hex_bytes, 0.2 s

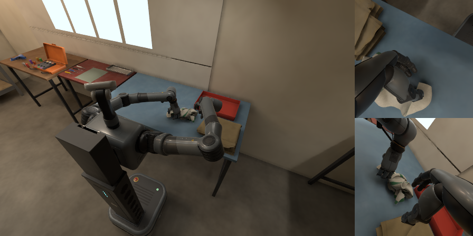R 165 772 845, -6 98 17, -33 -18 93, 72, tips 17 3 123, 28 91 124, 6 91 124, -17 91 121. L -39 917 967, -31 91 27, -69 -42 59, 45, tips 17 -16 123, 26 -78 125, 6 -78 124, -15 -78 121. Base. Camera 965, 1 70 71, 100 -1 0

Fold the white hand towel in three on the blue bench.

8008008008008008003F18008008008008008008008008008008008008027E888D800800800872800800800800800800800800800800800800800800800
